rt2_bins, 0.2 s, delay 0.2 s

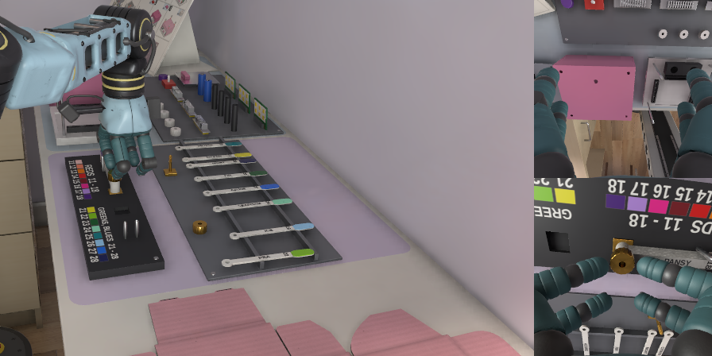R 385 -221 813, 0 0 -100, -9 100 0, 21, tips 19 -18 109, 19 19 109, -19 18 109, -19 -18 109. L 498 246 1023, 0 0 -100, 0 -100 0, 112, tips 19 66 131, 19 -66 131, -19 -66 131, -19 66 131. Base. Camera 243 -1046 1216, 38 82 -43, 92 -38 8

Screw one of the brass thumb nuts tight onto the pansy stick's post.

0 122 131 128 128 128 218 208 128 128 128 128 128 128 128 128 128 128 128 128 128 128 128 128 128 128 0 128 128 128 128 128 128 128 128 128 128 128 128 128 128 128
